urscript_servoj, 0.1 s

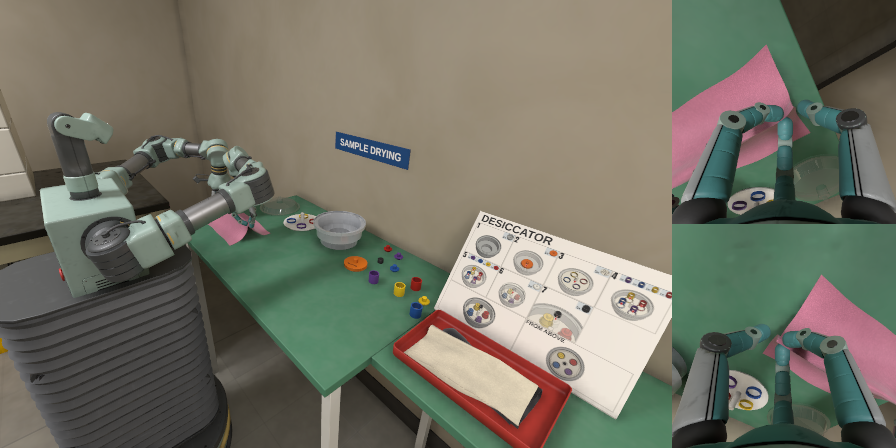R joints 104 3 -93 84 -119 121 128, 477 30 71, 1 -15 -99, -2 99 -15, 13, tips 0 -26 146, 8 2 142, -8 2 142. L joints 106 45 -95 107 -124 124 110, 470 254 70, 0 14 -99, -2 99 14, 12, tips 0 26 147, 11 -3 143, -5 -1 141. Torso joints 246. Base. Camera -6 -1020 616, 59 68 -44, 76 -65 3
servoj([1.8234, 0.0551, -1.6153, 1.4689, -2.0797, 2.1114, 2.2328]) # right
rq_move(232) # right
set_thumb([0.000, -0.026, 0.146]) # right
set_index([0.008, 0.002, 0.142]) # right
set_middle([-0.008, 0.002, 0.142]) # right
servoj([1.8542, 0.7787, -1.6590, 1.8739, -2.1706, 2.1620, 1.9178]) # left
rq_move(233) # left
set_thumb([0.000, 0.026, 0.147]) # left
set_index([0.011, -0.003, 0.143]) # left
set_middle([-0.005, -0.001, 0.141]) # left
set_torso([0.246])
set_base([0.000, 0.000, 0.0000])

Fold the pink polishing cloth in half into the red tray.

servoj([1.8601, 0.0549, -1.6073, 1.4606, -2.0587, 2.1354, 2.2125]) # right
rq_move(255) # right
set_index([0.001, 0.001, 0.138]) # right
set_middle([-0.001, 0.001, 0.138]) # right
servoj([1.8987, 0.7737, -1.6601, 1.8603, -2.1529, 2.1963, 1.8891]) # left
rq_move(255) # left
set_thumb([0.000, 0.026, 0.146]) # left
set_index([0.004, -0.002, 0.140]) # left
set_middle([0.001, 0.001, 0.138]) # left
